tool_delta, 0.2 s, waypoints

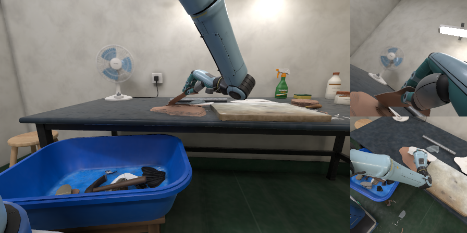R 55 59 775, -51 56 65, -35 -83 44, 0, tips 17 49 148, 25 60 150, 4 62 150, -15 58 145, -33 60 130. Camera 865, 0 23 97, 100 1 0

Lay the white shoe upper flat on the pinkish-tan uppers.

R522443505503507495501t507545476i497476489m501488493r500500500l500500500
